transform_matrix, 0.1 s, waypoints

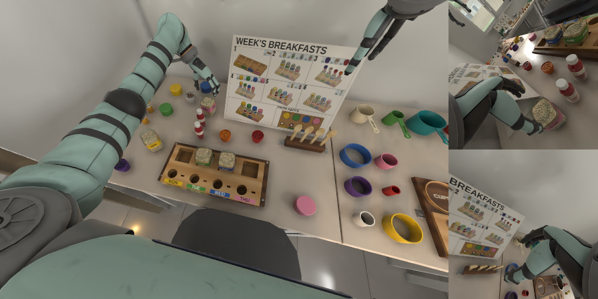R 488 -169 1145, 0 0 -100, 81 -58 0, 63, tips 12 1 105, 18 77 106, 3 77 105. L 602 209 924, 0 0 -100, 23 97 0, 65, tips 13 0 105, 18 -78 105, 4 -78 105. Base. Head 13 52. Camera 144 17 1324, 47 14 -87, 22 -97 -4
right matrix: 0.582 0.813 -0.005 0.488 0.813 -0.582 0.002 -0.169 -0.001 -0.005 -1.000 1.145; gripper: 0.063; thumb: 0.012 0.001 0.105; index: 0.018 0.077 0.106; middle: 0.003 0.077 0.105
left matrix: -0.973 0.232 0.000 0.602 0.232 0.973 -0.001 0.209 0.000 -0.001 -1.000 0.924; gripper: 0.065; thumb: 0.013 0.000 0.105; index: 0.018 -0.078 0.105; middle: 0.004 -0.078 0.105
base: 0.000 0.000 0.000
head: 0.227 0.911

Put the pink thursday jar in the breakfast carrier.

right matrix: 0.582 0.813 -0.005 0.488 0.813 -0.582 0.001 -0.169 -0.002 -0.004 -1.000 1.145
left matrix: -0.975 0.223 0.000 0.601 0.223 0.975 0.002 0.210 0.000 0.002 -1.000 0.885; gripper: 0.067; thumb: 0.013 0.001 0.105; index: 0.017 -0.079 0.105; middle: 0.004 -0.080 0.105
